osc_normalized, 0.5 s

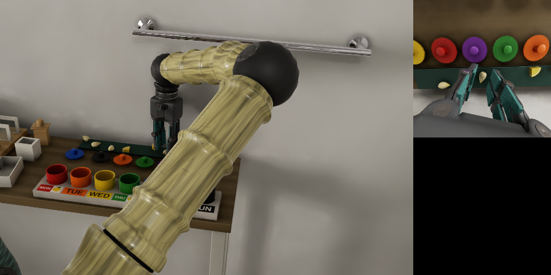R 816 -199 49, 0 0 -100, 30 95 0, 31. Camera -300 -463 714, 87 11 -49, 16 -99 5

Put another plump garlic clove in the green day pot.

[0.010, 0.008, -0.025, 0.000, 0.000, 0.000, 0.45]
